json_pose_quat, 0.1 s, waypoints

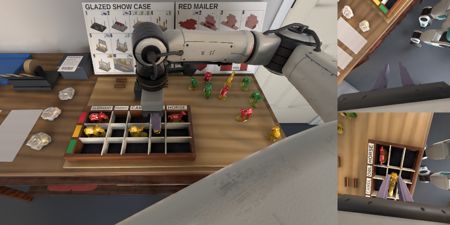R 406 -116 102, 0 0 -100, -91 41 0, 25. L 329 381 241, 0 0 -100, -88 -47 0, 32. Base. Head -25 53. Camera 137 -31 519, 55 -26 -80, -42 -91 0
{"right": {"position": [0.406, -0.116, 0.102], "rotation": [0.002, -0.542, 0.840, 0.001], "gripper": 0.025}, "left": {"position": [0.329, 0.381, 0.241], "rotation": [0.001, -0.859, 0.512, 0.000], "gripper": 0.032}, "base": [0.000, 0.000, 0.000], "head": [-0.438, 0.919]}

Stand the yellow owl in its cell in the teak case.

{"right": {"position": [0.406, -0.120, 0.079], "rotation": [0.001, -0.539, 0.842, 0.001], "gripper": 0.000}, "left": {"gripper": 0.033}, "head": [-0.435, 0.919]}
